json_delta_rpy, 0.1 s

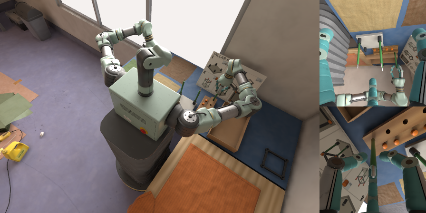R 570 -253 965, 0 0 -100, -54 84 0, 28, tips 0 -20 147, 20 12 147, -19 12 147. L 453 231 1041, -10 -54 -84, 93 26 -27, 142, tips 0 82 147, 71 -41 147, -71 -41 147. Base. Camera -314 -267 1875, 47 26 -85, 58 -81 7

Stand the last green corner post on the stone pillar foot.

{"right": {"grip": 0.12, "thumb": {"thumb_x": 0.0, "thumb_y": 1.5, "thumb_z": 0.0}, "index": {"index_x": -1.0, "index_y": -0.6, "index_z": 0.0}, "middle": {"middle_x": 1.2, "middle_y": 0.3, "middle_z": 0.0}}}
